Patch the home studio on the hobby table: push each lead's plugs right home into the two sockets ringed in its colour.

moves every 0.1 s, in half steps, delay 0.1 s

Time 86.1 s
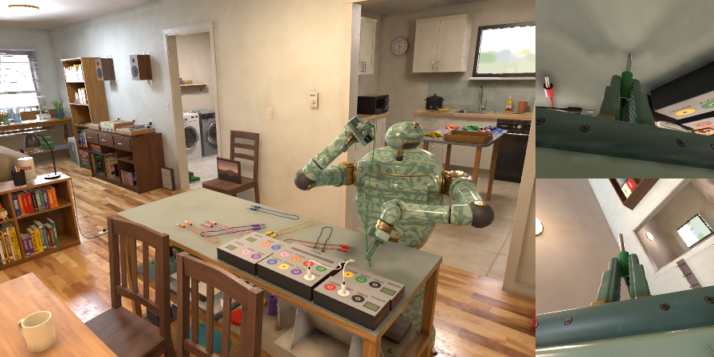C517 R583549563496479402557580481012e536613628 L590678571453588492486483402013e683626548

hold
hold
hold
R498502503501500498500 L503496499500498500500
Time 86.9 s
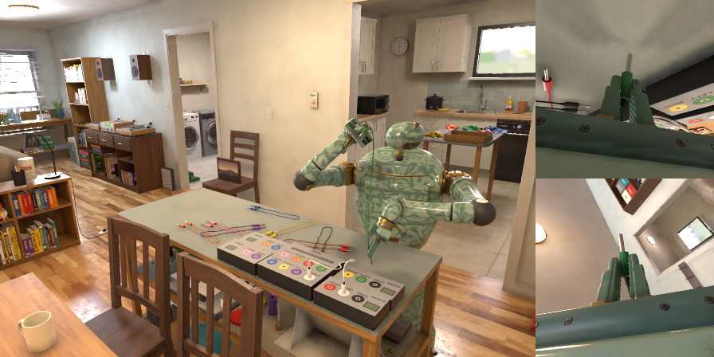C517 R580553565493483402560578482012e534614630 L591673569452587490491483402013e684623548

R430582519523512472500 L546422444506474506500
R434586517524512470500 L551426435504476505500
R437586516524512470500 L555430433504476505500
R438586515525512473500 L555434433506476506500
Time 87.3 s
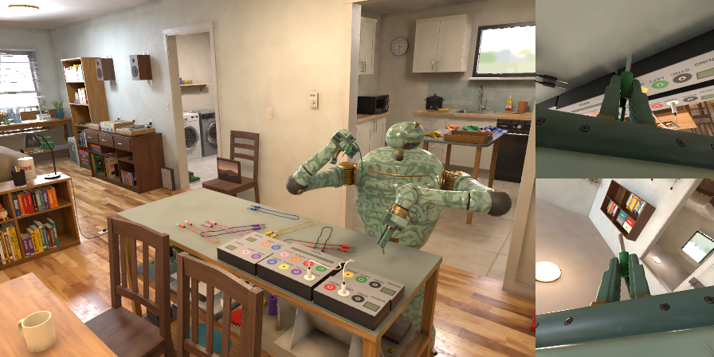C517 R565570570483500401574566488012e526622640 L601657557451585484509487401013e697614546

R442586512525512473500e478532548 L557436430506476506500
R446586510524512470500 L558440428504476505500
R449584510524512470500 L558442428504474505500
R449582510523512472500 L558442428506474506500
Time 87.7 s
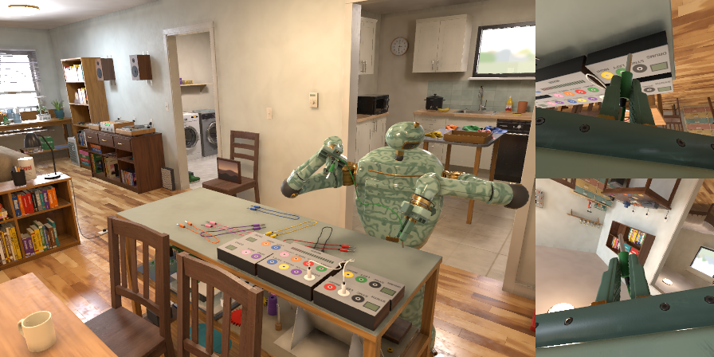C517 R552590572477522405586551491012e521629651 L613643542450584479527492404013e712608548

R451580509523512472500 L557446430506472506500
R457578508523512472500 L554454435506470506500
R460576507523512472500e495516530 L538466456503474507500
R461572508523512472500e496514524 L520482477502482504500
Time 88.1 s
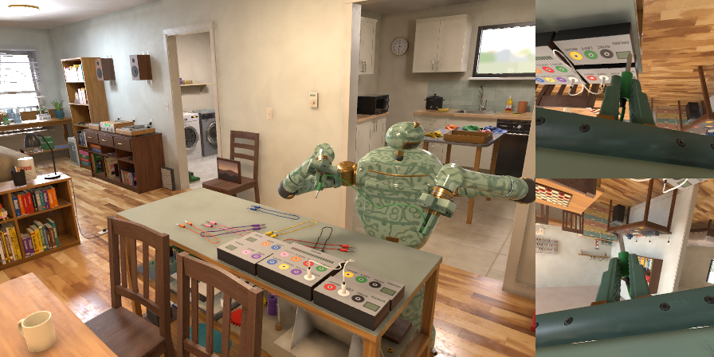C517 R541608574476542413594533490012e518634661 L625631527451583472547498412013e721605550

R464568508523512472500
R468562505523512472500 L501498498500498500500
R474552507523512472500
R481542507522510474500
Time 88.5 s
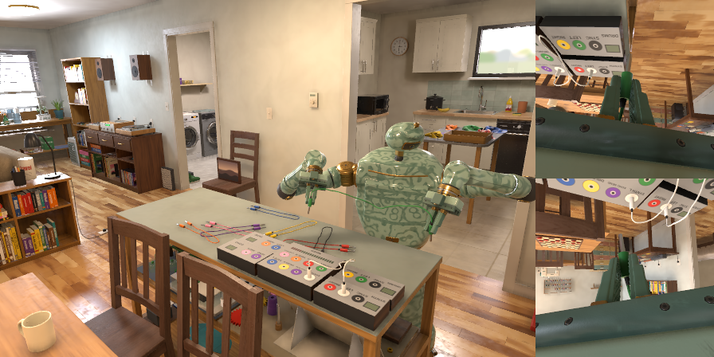C517 R533623576480561424598514485012e517636666 L628629524452582469554500416013e723605551

R490526505517508480500
R496510502511506486500
R501502503
hold
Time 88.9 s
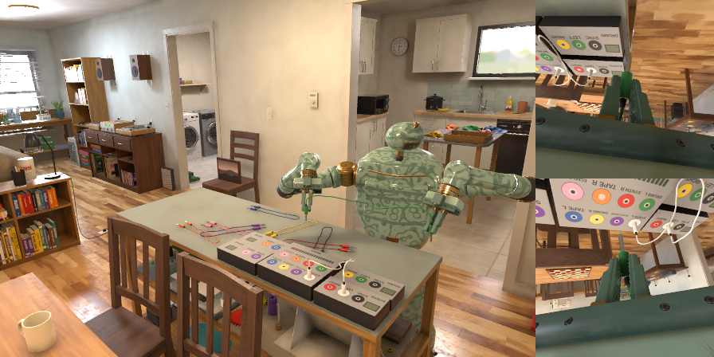C517 R530630577486573433598500479012e517634666 L628629524452582469554500416013e723605551

hold
hold
R511496479 L478500505499500502500e485492497
R520492454 L451500509498502503500
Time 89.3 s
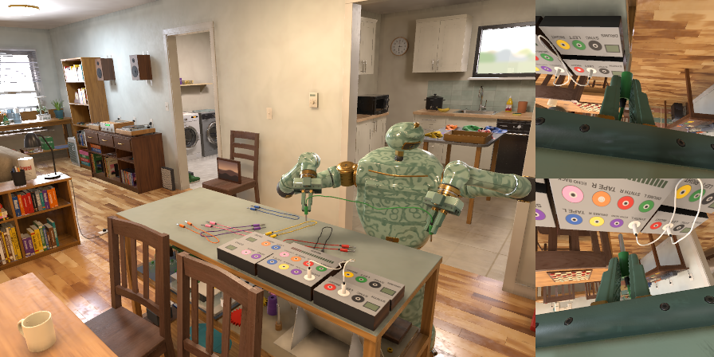C517 R531630576486574434598500479012e517634666 L628629524452582469554500416013e723605551

R530492429 L424502510498504503500
R538492412500500500500 L406502513498504503500
R543498404e542502401 L398502515498504503500
R541512407498500499500 L396504516498502503500
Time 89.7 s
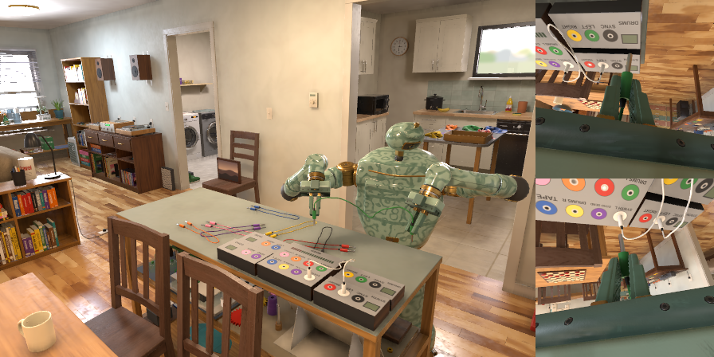C517 R537628560486574435598500479012e521633651 L610630526450581470552500414013e710603549

R523548434 L396506516497502505500
R507582464 L396508516497504505500
R499600480 L395514515497506505500
R496598483 L403526514497504505500
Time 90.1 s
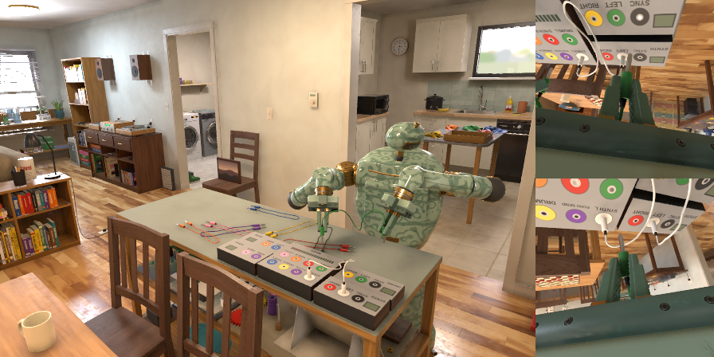C517 R542641547486574434598500479012e528639640 L587632530447579470549500413013e689603549

R498578489 L435556505497504505500
R499550494 L468586498497504505500e483548496
R502522497 L485600493
L488596492
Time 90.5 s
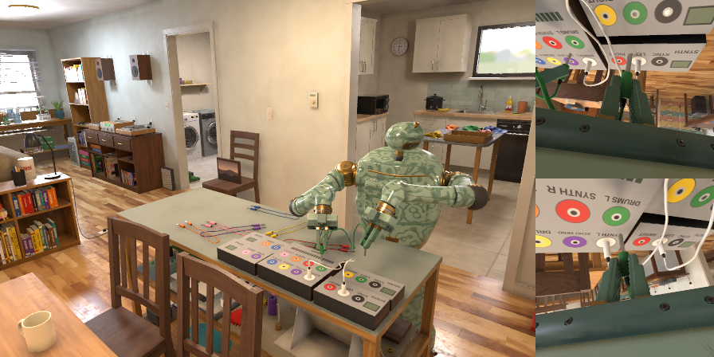C517 R541656545486574434598500479012e530649642 L575646530444577470547500412013e677610550

R499500502 L491574496
L494548498
L497522501
L500506500
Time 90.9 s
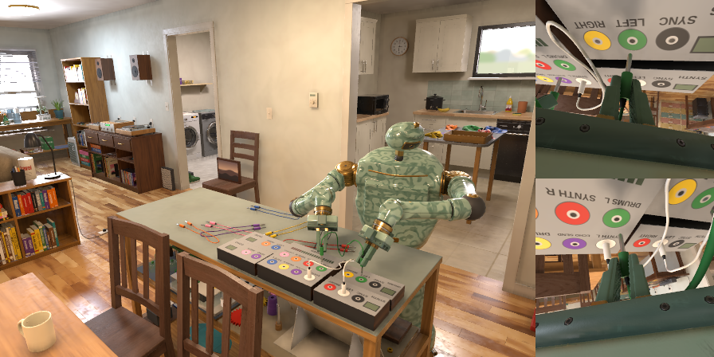C517 R541657544486574434598500479012e530650643 L573661529444577470547500412013e675619550

hold
hold
R502498501
L502498501
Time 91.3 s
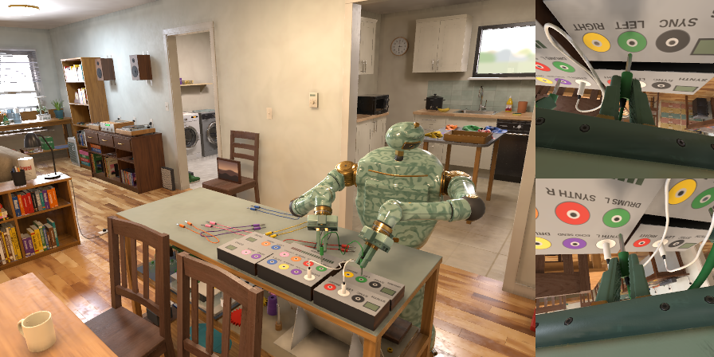C517 R541657544486574434598500479012e530650643 L572661529444577470547500412013e675620550

hold
L503498499
hold
L502498501
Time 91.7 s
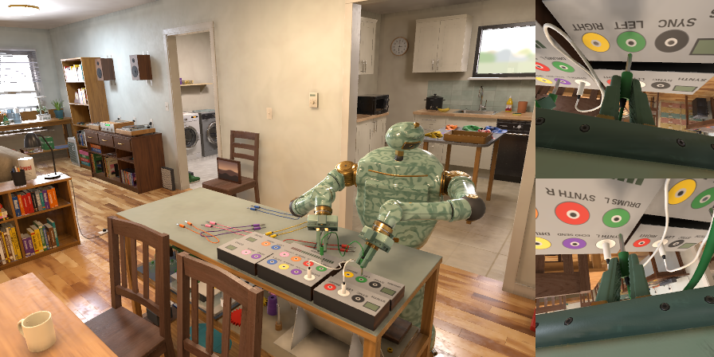C517 R541657544486574434598500479012e531650642 L573661528444577470547500412013e675620550

L501498503
hold
hold
hold
R499510502 L501506503
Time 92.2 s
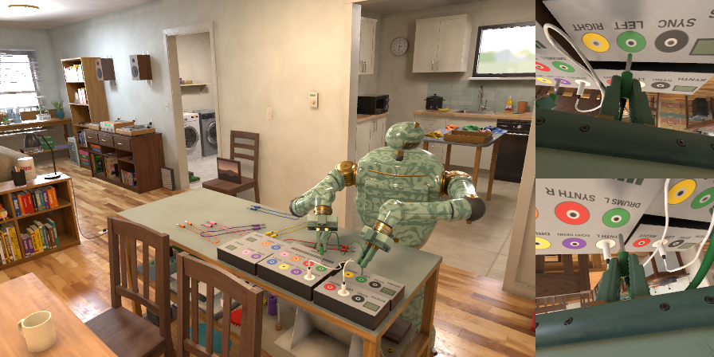C517 R541657544486574434598500479012e531650642 L573661529444577470547500412013e676620550

R498522503 L500514504
R499524502 L499516502
R500518500 L499512502
R502514501 L502508501
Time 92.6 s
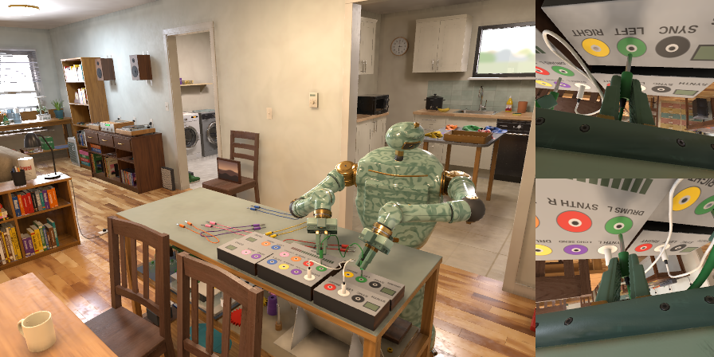C517 R541661545486574434598500479012e531652644 L572664529444577470547500412013e675621550

R502512501 L502508501
R501512503 L502510501
R499514502 L502512501
L501508503
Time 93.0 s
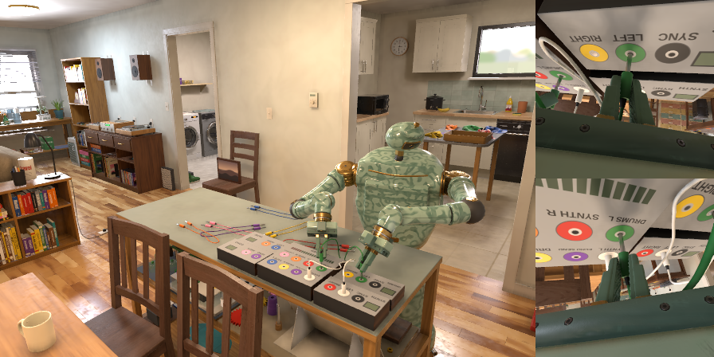C517 R541664545486574434598500480012e531654645 L573666529444577470547500412013e675623550

R502502501500502500500
L501506503501502498500
hold
hold
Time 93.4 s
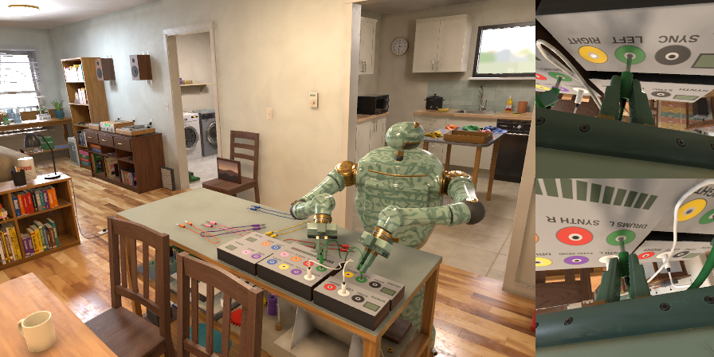C517 R541665545486574434598500479012e531654645 L572667529443577470547500412013e676624550

hold
hold
R499510502 L501510503
R500520500 L502520501
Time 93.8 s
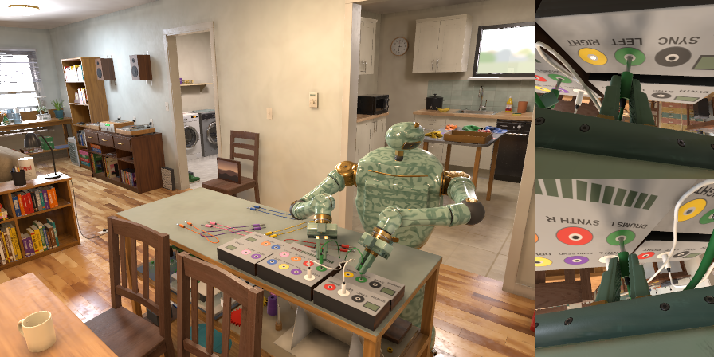C517 R541665544486574434598500479012e531654645 L572667529443577470547500412013e675624550

R498524499 L500524500
R499530497 L498528499
R499534497 L498532499
R498536499 L497534501
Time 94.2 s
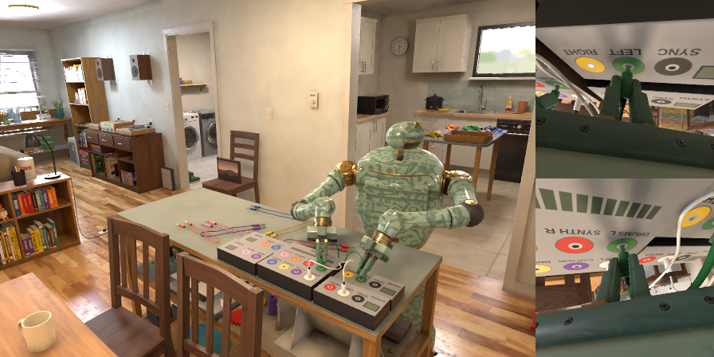C517 R541668544485572433598500479012e532656646 L572671528443576470547500412013e675626550

R499544497 L497540501
R498550499 L497548501
hold
R498528499 L499528502
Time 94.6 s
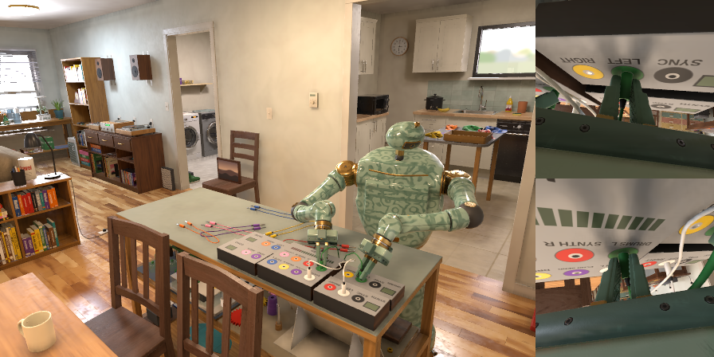C517 R541671544485572432598500479013e532658647 L572673528443576469547500412013e675628551

hold
hold
R498518499 L500516500
R500508500 L500506500
R499502502 L502500501
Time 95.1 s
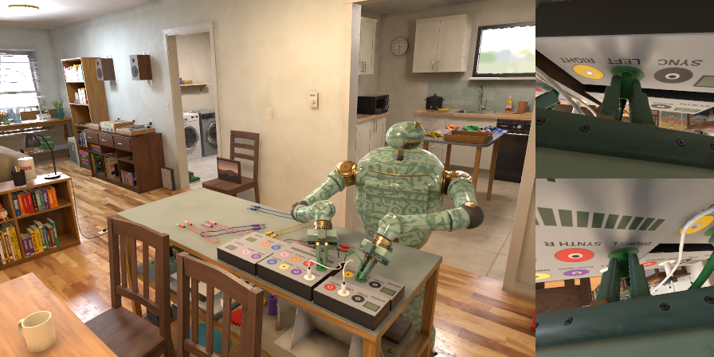C517 R541671544485572432598500479013e532658647 L572673528443576470547500412013e675628550

R501498503 L502496501e500486500
R500496504 L503494502
hold
hold
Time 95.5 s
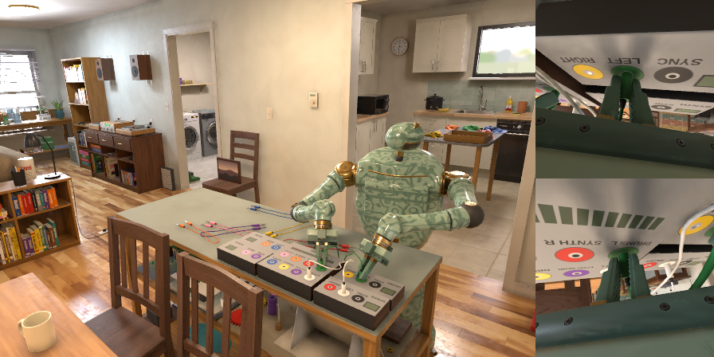C517 R541671544486573433598500479013e532658646 L572673528443577470546500411013e675627550

L503496502
R501498503500500500514 L503498502500500500514
hold
hold
hold
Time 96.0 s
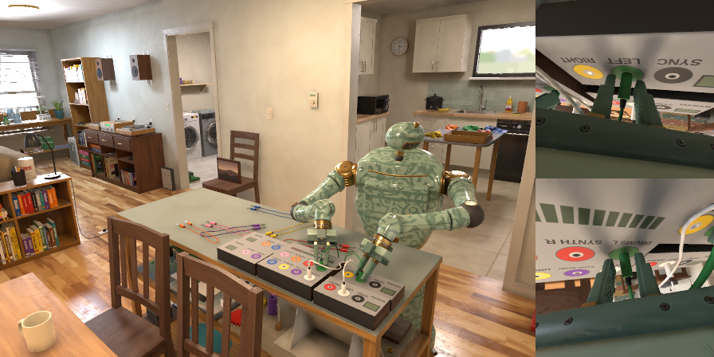C517 R541671544486573433598500479027e532657647 L572673528443577470546500411027e675627550

L500500500
hold
R502496504 L503496502
R503484514 L512484508
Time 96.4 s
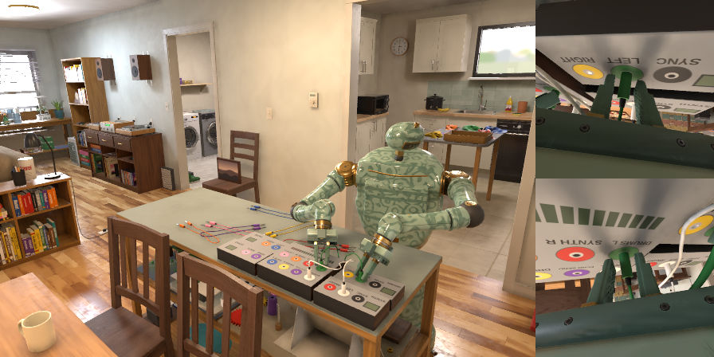C517 R541671544486573434598500479027e532657646 L572673528443577470546500411027e675627550

R506468528 L523466512
R509446541 L535446520
R511432553 L544430524
R513424554 L549424524
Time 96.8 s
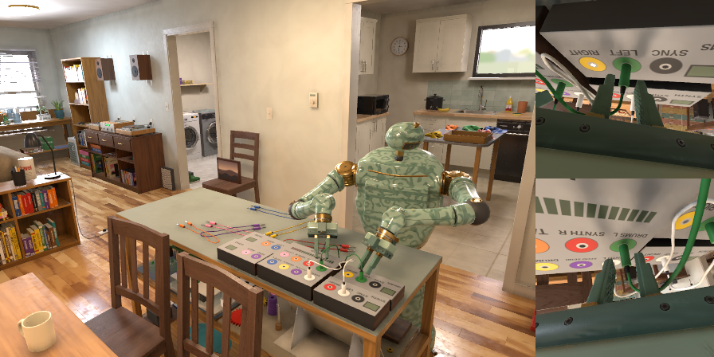C517 R542664550486573433598500479027e529655649 L577666531443577470546500411027e680623548

R511422553 L549422524501498498500
R511424550 L546424525
R510428547 L542428523
R508442539 L534442517
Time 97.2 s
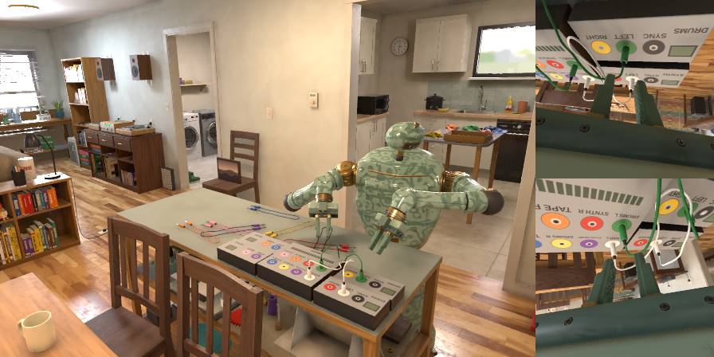C517 R544648561486573433598500479027e524646653 L587650536444577470547500412027e690612547

R507460526 L523460512
R502482511502500501500 L510482507
R501494503
hold
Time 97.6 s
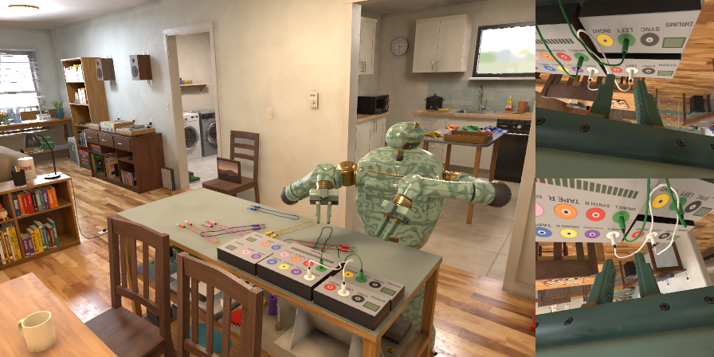C517 R546639567486573433598500479027e521639654 L592641539444577470547500412027e694607547

hold
B499501499
B493505492
L502498501 B483512478
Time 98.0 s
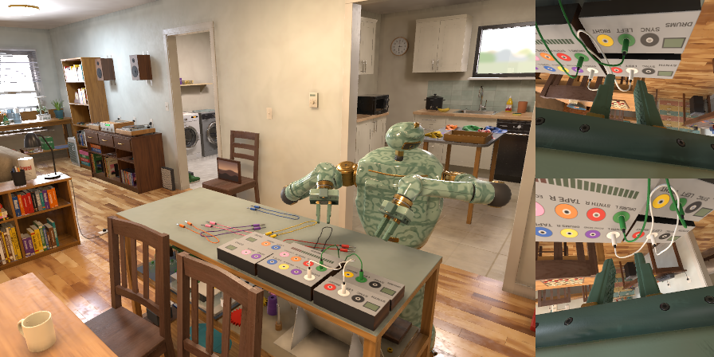C517 R545639567485573434598500479027e521639654 L592641539444577470547500412027e694607548

B471520463
B463528452
B458532446
B459531447
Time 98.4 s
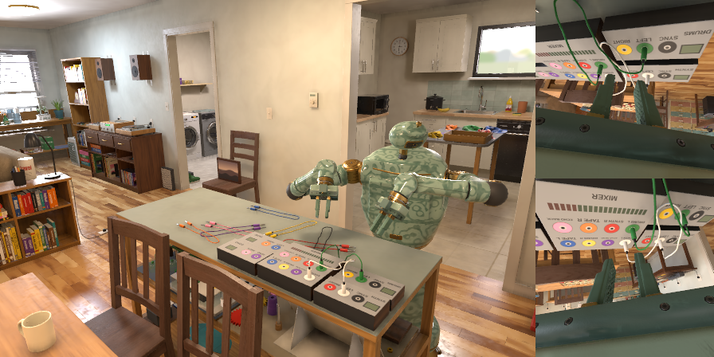C517 R547639585479573435595500469027e532639674 L591641553441577476538500407027e694607551

B463527453
B471521463
B482513477
hold
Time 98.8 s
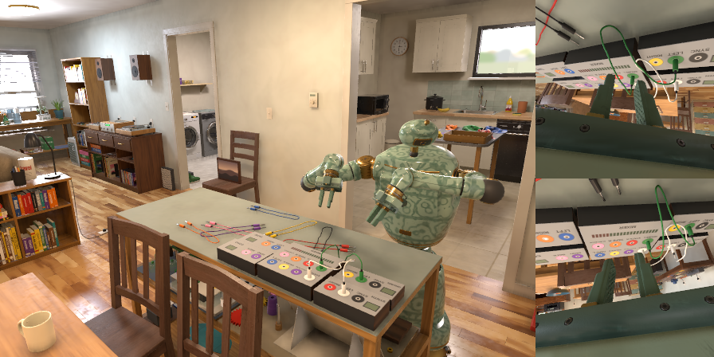C517 R554638610470573439590500456027e551639701 L593640572438577484525500403027e693607556

hold
hold
hold
hold
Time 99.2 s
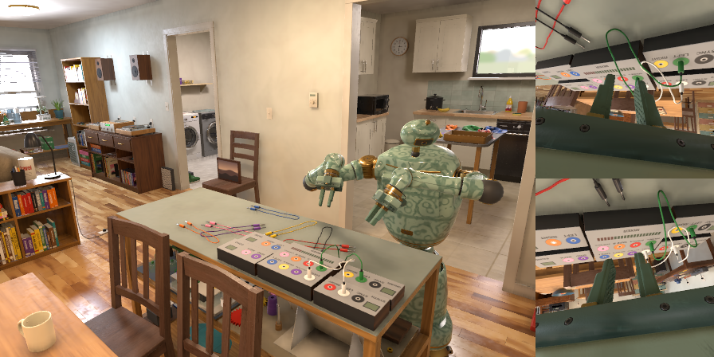C517 R554639612469574440589500455027e553639703 L592641573438577485523500403027e693607556

hold
hold
R502498501501494506500
R502498501504488512500
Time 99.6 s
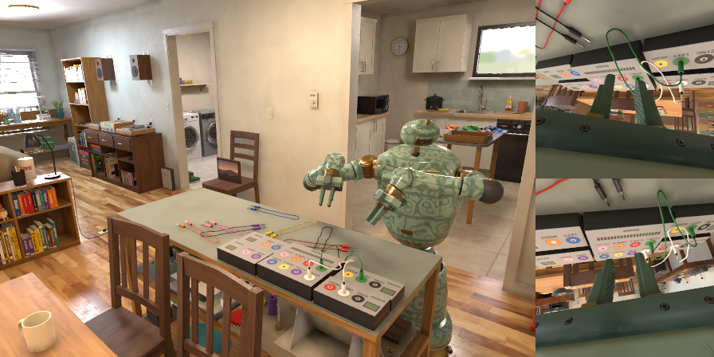C517 R554639612469573440589500455027e553639703 L592641574438577485523500403027e693607556

R500502500508480517500
R500504500510474521500
R502504501509474523500
R502506501508474524500
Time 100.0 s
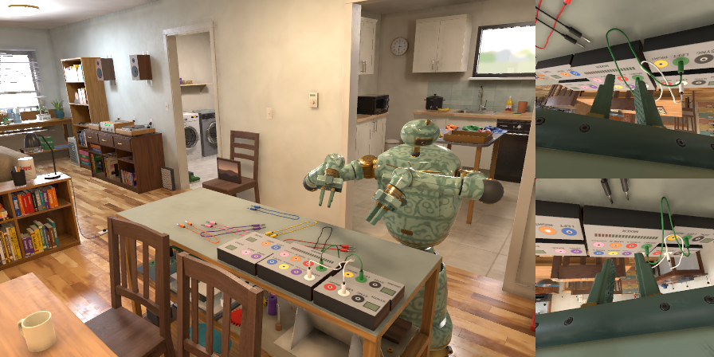C517 R554639612469573439594513468027e553639703 L592641574438577485523500403027e693607556

R502508501508472524500
R499510502510472525500
R499510502510474525500
R502510501508474524500
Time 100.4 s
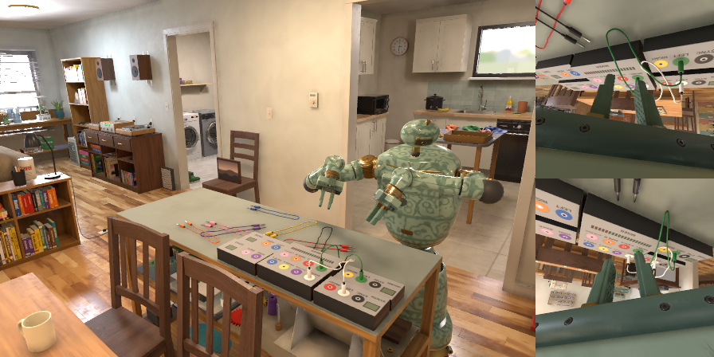C517 R554641612469572438594532490027e554642704 L592641574438577485523500403027e693607556

R502510501509474523500
R499510502510474525500
R500510500510474525500
R502512501508474524500
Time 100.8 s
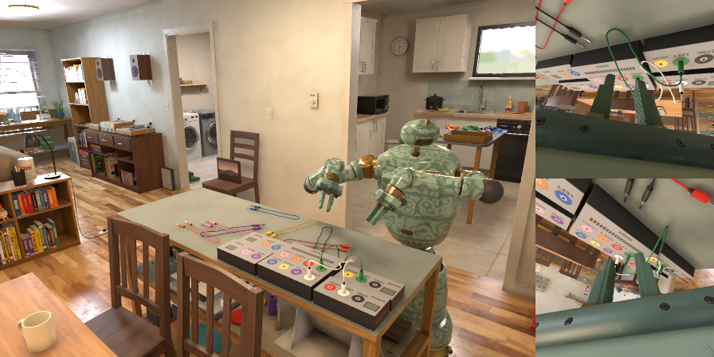C517 R554643612468571437587549511027e554644706 L592641574438577485523500403027e693607556

R502512501508474524500
R500512500508474524500
R500514500510474525500e507518504
R502514501509474527500e506518506
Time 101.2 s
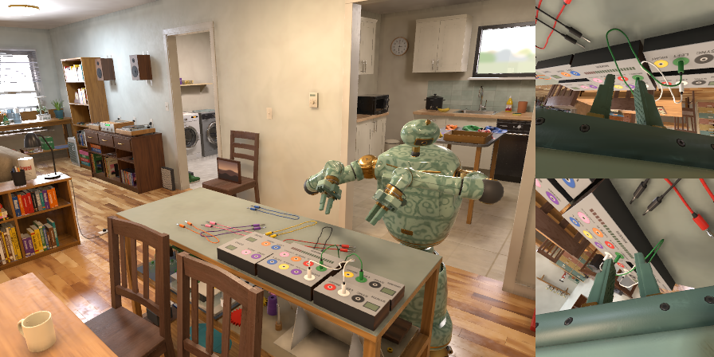C517 R554646612469569435572562531027e555646708 L592641574438577485523500403027e693607556

R500512500507474526500
R500512500508476524500
R500514500510476525500
R502514501509474527500
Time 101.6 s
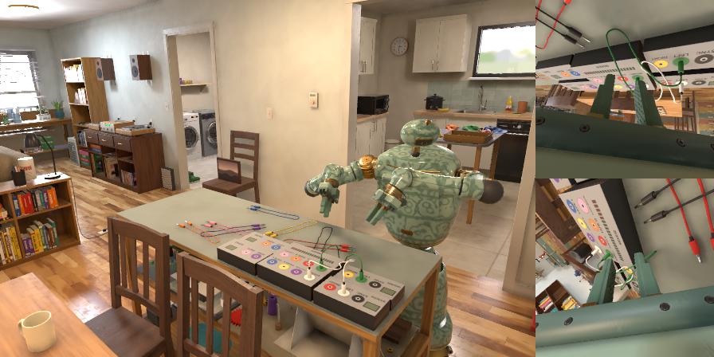C517 R554649612468568433552571548027e556649709 L592641574438577485523500403027e693607556

R500514500507474526500
R500514500507476526500
R501514498509476527500
R501514498510474525500
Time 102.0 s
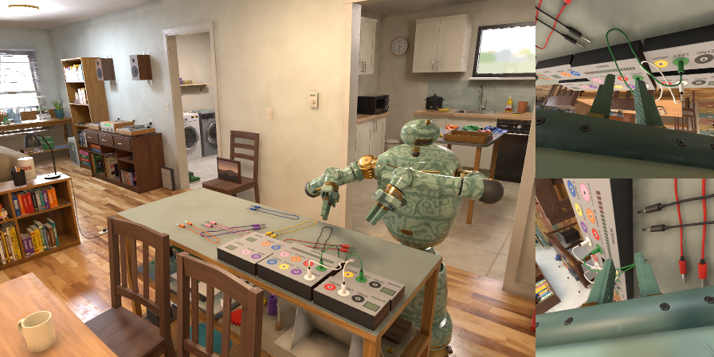C517 R554653612468566432527575560027e556651712 L592641574438577485523500403027e693607556

R500514500508474524500
R500514500507476526500
R502514501509476527500
R501516498509476527500
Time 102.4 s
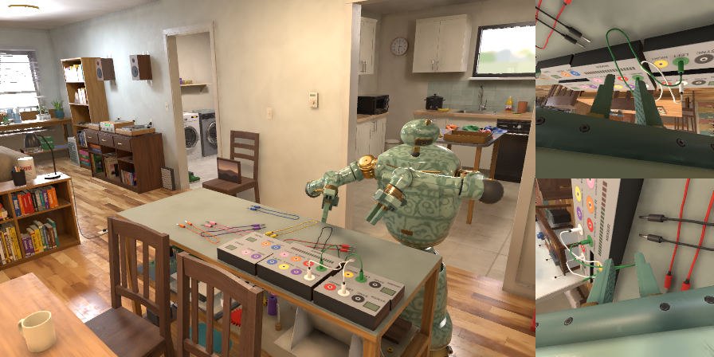C517 R554656611469564430500573568027e557652714 L592641574438577485523500403027e693607556

R501516498509476527500
R501514498509474527500
R500514500507474526500
R500516500507476526500
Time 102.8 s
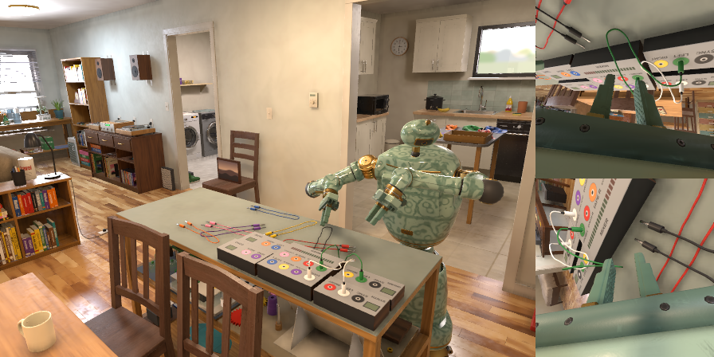C517 R554660611470563429472566570027e557653716 L592641574438577485523500403027e693607556

R501516498506476528500
R501516498508476529500
R499516497509476527500
R499516497507476526500
